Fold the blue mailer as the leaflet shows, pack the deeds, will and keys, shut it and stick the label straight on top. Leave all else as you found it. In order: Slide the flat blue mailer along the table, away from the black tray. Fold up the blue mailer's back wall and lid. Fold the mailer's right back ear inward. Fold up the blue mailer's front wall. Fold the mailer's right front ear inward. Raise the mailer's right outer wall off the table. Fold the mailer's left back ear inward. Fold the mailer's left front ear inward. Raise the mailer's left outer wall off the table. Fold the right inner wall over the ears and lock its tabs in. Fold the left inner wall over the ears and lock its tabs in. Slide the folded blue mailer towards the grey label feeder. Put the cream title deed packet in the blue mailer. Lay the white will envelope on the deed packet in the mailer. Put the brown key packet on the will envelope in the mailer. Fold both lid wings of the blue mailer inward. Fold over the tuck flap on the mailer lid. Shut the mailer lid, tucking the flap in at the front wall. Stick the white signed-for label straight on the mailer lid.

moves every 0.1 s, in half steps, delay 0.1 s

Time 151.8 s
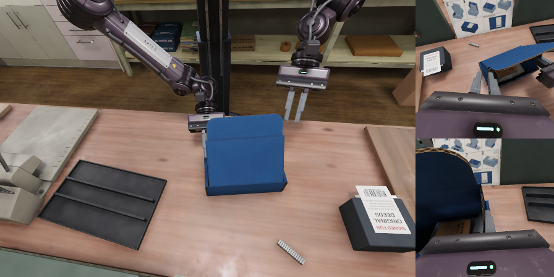C553 R491627326501541409400503500002e430539376 L545599335475572435413512547014e622516419

L476466493502534492500e489470487
L467476497503534490500
L460486502503534490486
L451490504502534492500
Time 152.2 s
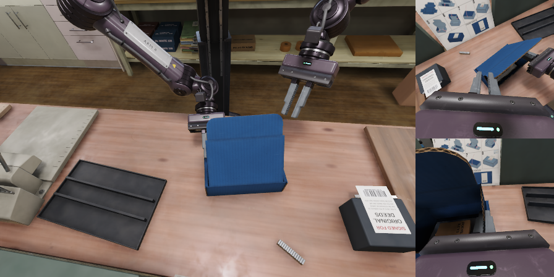C553 R491627326501541409400503500002e430539376 L541593334465574443427516567014e620512417

L450494506502536492500
L450494506502536492500
L450494506503534490500
L449494508503534490500e461480464
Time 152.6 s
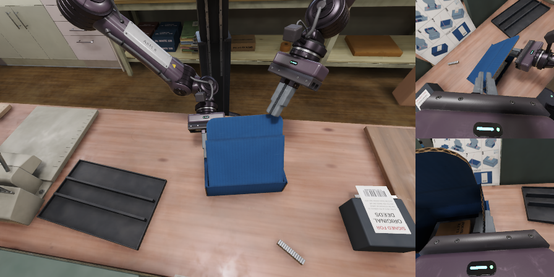C553 R491627326501541409400503500002e430539376 L530591334456578456449518584000e615509411

L449494508504536493500e458480464
L452496507504536493500
L453502505503534490500
L451506504502534492500
